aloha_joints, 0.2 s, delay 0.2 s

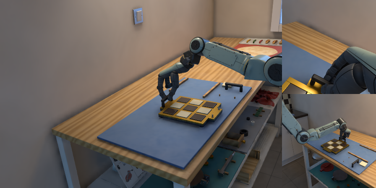R joints 14 21 80 23 -68 -13, 710 -42 66, 1 25 -97, 100 4 2, 7, tips 21 43 148, 26 69 150, 10 69 149, -13 51 68. Torso joints 781. Camera 101 884 559, 58 -71 -39, -79 -60 -9
[0.237, 0.371, 1.396, 0.397, -1.187, -0.232, 0.06, 0.021, 0.043, 0.148, 0.026, 0.069, 0.150, 0.010, 0.069, 0.149, -0.013, 0.051, 0.068, 0.781]

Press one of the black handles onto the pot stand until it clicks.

[0.233, 0.368, 1.410, 0.385, -1.207, -0.214, 0.00, 0.026, 0.088, 0.124, 0.026, 0.044, 0.139, 0.006, 0.047, 0.137, -0.013, 0.051, 0.068, 0.780]
